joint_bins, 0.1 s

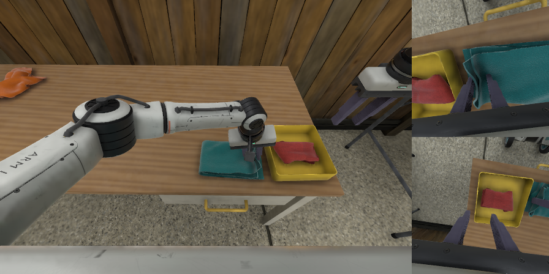R joints 72 68 -66 96 81 -93 26, 480 -408 964, 10 0 -99, 0 100 0, 50. L joints 70 -10 -98 61 73 -63 73, 455 -166 791, 9 -24 -97, 4 97 -23, 30. Torso joints 392. Base. Head 0 55. Camera 142 0 1351, 58 0 -81, 0 -100 0

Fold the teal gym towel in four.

127 128 128 128 128 129 128 99 134 130 127 134 133 127 131 78 129 128 128 128 128 128
